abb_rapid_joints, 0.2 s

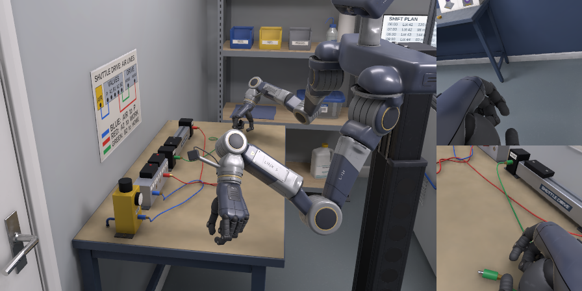R joints 88 51 -42 55 74 -104 -62, 325 -545 49, -14 35 -93, 93 38 0, 10, tips 17 30 107, 18 65 107, 6 43 74, -10 40 66, -21 39 59. L joints 28 37 -29 93 -27 -115 98, 508 388 135, 34 11 -93, 30 -95 0, 10, tips 17 -30 106, 18 -65 108, 7 -44 74, -10 -40 66, -21 -39 59. Torso joints 627. Base. Camera 547 1231 725, -5 -92 -38, -100 6 0
T_ROB_R: MoveAbsJ [88.1,51.0,-41.6,54.5,73.7,-103.7,-62.2], vmax, fine, tool0;
T_ROB_R: g_MoveTo 9.7;
T_ROB_R: Set_thumb [17.3,29.5,106.5];
T_ROB_R: Set_index [17.6,65.0,107.5];
T_ROB_R: Set_middle [6.5,43.5,73.9];
T_ROB_R: Set_ring [-9.9,40.1,65.8];
T_ROB_R: Set_little [-21.3,38.9,59.5];
T_ROB_L: MoveAbsJ [27.7,37.2,-28.9,92.9,-26.6,-115.3,97.9], vmax, fine, tool0;
T_ROB_L: g_MoveTo 9.6;
T_ROB_L: Set_thumb [17.3,-29.6,106.3];
T_ROB_L: Set_index [17.6,-64.5,107.7];
T_ROB_L: Set_middle [6.6,-43.9,74.4];
T_ROB_L: Set_ring [-9.8,-40.5,66.0];
T_ROB_L: Set_little [-21.4,-38.6,59.5];
Set_torso [627.0];
Set_base [0.0,0.0,0.0];

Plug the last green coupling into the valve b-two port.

T_ROB_R: MoveAbsJ [87.0,53.9,-42.4,48.7,74.0,-105.9,-69.3], vmax, fine, tool0;
T_ROB_R: g_MoveTo 9.4;
T_ROB_R: Set_thumb [17.5,29.7,106.5];
T_ROB_R: Set_index [17.6,64.7,107.4];
T_ROB_R: Set_middle [6.5,43.6,74.1];
T_ROB_R: Set_ring [-9.9,40.0,65.8];
T_ROB_R: Set_little [-20.9,39.0,58.9];
T_ROB_L: g_MoveTo 9.2;
T_ROB_L: Set_thumb [17.0,-29.5,106.4];
T_ROB_L: Set_index [17.5,-64.3,107.6];
T_ROB_L: Set_middle [6.6,-44.0,74.5];
T_ROB_L: Set_ring [-9.8,-40.6,65.8];
T_ROB_L: Set_little [-21.0,-39.1,59.2];
